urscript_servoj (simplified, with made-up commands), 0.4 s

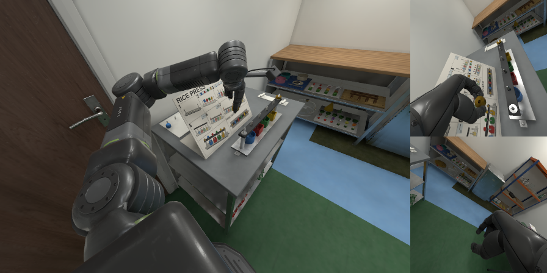R joints 140 71 -104 103 -89 82 -148, 474 -370 323, 0 0 -100, 100 0 0, 12, tips 14 28 125, 15 66 126, 6 43 74, -10 41 66, -22 39 60. L joints 106 69 -82 117 63 -98 75, 472 358 217, 0 4 -100, -85 -53 -2, 20, tips 15 -29 124, 23 -63 125, 6 -65 126, -10 -43 56, -22 -42 51. Torso joints 230. Base. Head 50 41. Camera 96 65 521, 42 58 -70, 76 -64 -8
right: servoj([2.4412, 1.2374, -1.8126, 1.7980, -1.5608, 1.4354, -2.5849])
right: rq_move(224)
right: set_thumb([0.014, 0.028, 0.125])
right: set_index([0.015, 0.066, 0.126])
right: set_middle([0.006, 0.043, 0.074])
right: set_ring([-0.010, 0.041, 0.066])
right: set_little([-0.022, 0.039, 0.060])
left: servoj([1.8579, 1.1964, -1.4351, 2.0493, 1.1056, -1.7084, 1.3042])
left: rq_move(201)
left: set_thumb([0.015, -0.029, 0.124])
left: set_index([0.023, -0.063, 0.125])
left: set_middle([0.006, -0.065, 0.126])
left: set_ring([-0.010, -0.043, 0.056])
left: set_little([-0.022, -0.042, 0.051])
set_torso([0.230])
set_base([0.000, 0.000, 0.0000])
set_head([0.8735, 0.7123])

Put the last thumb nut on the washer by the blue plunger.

right: set_thumb([0.015, 0.028, 0.125])
right: set_little([-0.021, 0.039, 0.059])
left: servoj([1.7917, 1.0774, -1.5275, 2.1154, 1.0241, -1.7179, 1.5931])
left: rq_move(241)
left: set_thumb([0.016, -0.049, 0.118])
left: set_index([0.022, -0.055, 0.122])
left: set_middle([0.006, -0.053, 0.121])
left: set_ring([-0.010, -0.043, 0.055])
left: set_little([-0.021, -0.042, 0.051])
set_base([0.000, 0.000, -0.0002])
set_head([0.8716, 0.7124])
